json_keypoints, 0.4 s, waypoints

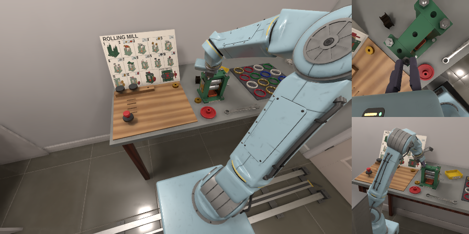R 529 -145 173, 40 -27 -88, -56 -83 0, 16. Base. Camera 14 166 557, 61 -16 -78, -25 -97 0
{"arm": {"points": [480.7, -113.1, 278.3, 538.8, -130.5, 173.2, 518.7, -160.2, 173.1]}, "base": [0.0, 0.0, 0.000]}

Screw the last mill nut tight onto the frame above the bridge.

{"arm": {"points": [480.8, -113.1, 274.3, 543.2, -124.1, 169.2, 514.4, -166.6, 169.0]}}
